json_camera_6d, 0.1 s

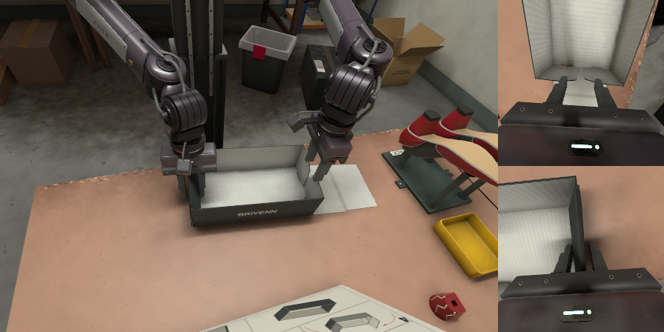R -130 59 623, -6 78 63, -98 7 -18, 30. L 151 1 620, -10 64 76, -17 -77 62, 48. Base. Camera 559, 11 -63 -77
{"right": {"position": [-0.130, 0.059, 0.623], "rotation": [0.186, 0.628, -0.756, -0.981, 0.071, -0.183], "gripper": 0.030}, "left": {"position": [0.151, 0.001, 0.620], "rotation": [-0.981, 0.063, -0.186, -0.167, -0.768, 0.619], "gripper": 0.048}, "base": [0.000, 0.000, 0.000]}

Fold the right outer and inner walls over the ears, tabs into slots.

{"right": {"position": [-0.134, 0.062, 0.625], "rotation": [0.188, 0.632, -0.752, -0.979, 0.063, -0.191], "gripper": 0.013}, "left": {"position": [0.148, 0.005, 0.627], "rotation": [-0.980, 0.061, -0.188, -0.166, -0.775, 0.609], "gripper": 0.051}, "base": [0.000, 0.000, 0.000]}
